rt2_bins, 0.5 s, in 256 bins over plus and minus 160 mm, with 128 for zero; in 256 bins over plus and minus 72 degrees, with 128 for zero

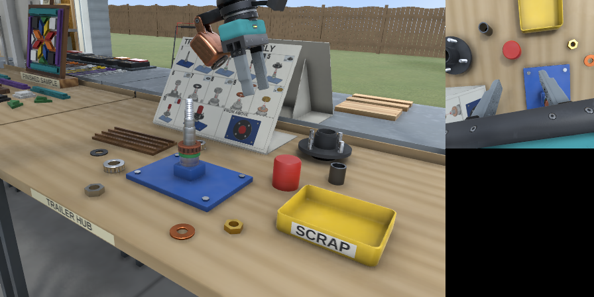R 631 -354 204, 6 -30 -95, -98 -19 0, 63. Base. Camera 77 -719 325, 73 58 -36, 63 -77 3

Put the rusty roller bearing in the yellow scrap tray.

0 77 188 125 115 125 125 109 128 128 128
